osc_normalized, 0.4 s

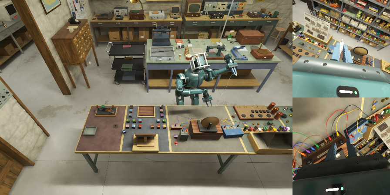R 485 6 1055, 49 30 -81, 23 86 46, 31. L 465 187 1491, 88 0 -48, 0 -100 0, 11. Base. Camera 1552 -1057 2500, -69 16 -71, 25 97 -2

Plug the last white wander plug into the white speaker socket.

[-0.021, 0.007, -0.013, -0.021, -0.034, 0.069, 0.43, 0.000, 0.000, 0.000, 0.000, 0.000, 0.000, 0.99, 0.000, 0.000, 0.000]
